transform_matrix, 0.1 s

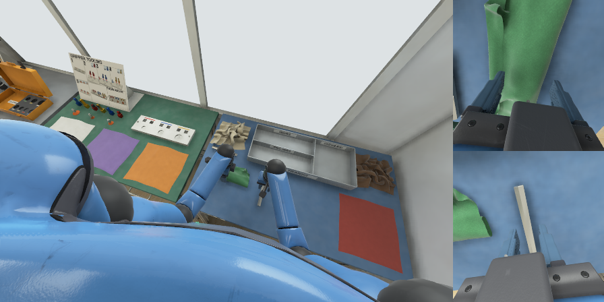R 425 -81 56, 0 0 -100, -3 -100 0, 34. L 449 130 37, 0 0 -100, -100 2 0, 76. Base. Camera 95 20 896, 49 15 -86, 29 -96 0
right matrix: 1.000 -0.026 -0.004 0.425 -0.026 -1.000 0.002 -0.081 -0.005 -0.001 -1.000 0.056; gripper: 0.034
left matrix: -0.019 -1.000 0.001 0.449 -1.000 0.019 -0.003 0.130 0.003 -0.001 -1.000 0.037; gripper: 0.076
base: 0.000 0.000 0.000

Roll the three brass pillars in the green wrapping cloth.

left matrix: -0.019 -1.000 0.000 0.449 -1.000 0.019 -0.003 0.130 0.003 0.000 -1.000 0.030
